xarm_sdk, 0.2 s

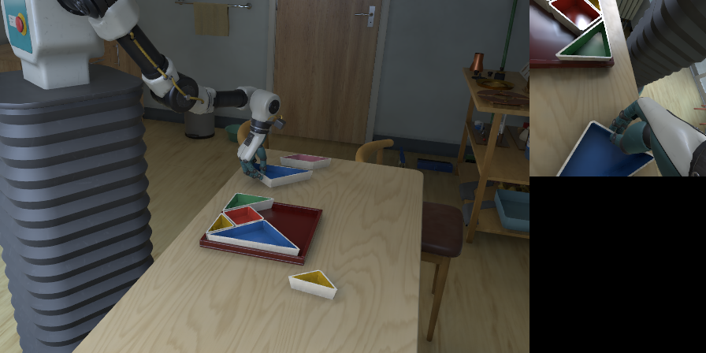R 497 -173 779, 39 -10 -92, -89 22 -40, 0, tips 14 39 125, 23 52 126, 6 53 125, -9 40 60, -20 39 55. Base. Camera -487 -1224 1413, 63 66 -41, 73 -68 3
arm.set_servo_cartesian([496.7, -173.2, 779.4, -156.5, 0.0, -104.1])
arm.set_gripper_position(0)
arm.move_thumb(14.4, 39.3, 124.5)
arm.move_index(23.3, 52.4, 125.8)
arm.move_middle(6.5, 53.4, 124.7)
arm.move_ring(-9.3, 39.8, 60.4)
arm.move_little(-20.4, 39.0, 54.6)
base.move(0.0, 0.0, 0.0)

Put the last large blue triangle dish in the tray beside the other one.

arm.set_servo_cartesian([489.5, -188.1, 811.6, -156.3, 0.4, -110.1])
arm.set_gripper_position(4)
arm.move_thumb(17.9, 66.5, 112.2)
arm.move_index(20.2, 39.7, 120.7)
arm.move_middle(5.1, 43.5, 120.1)
arm.move_ring(-10.3, 39.8, 57.4)
arm.move_little(-20.4, 39.0, 52.6)
base.move(0.1, 0.0, 0.0)
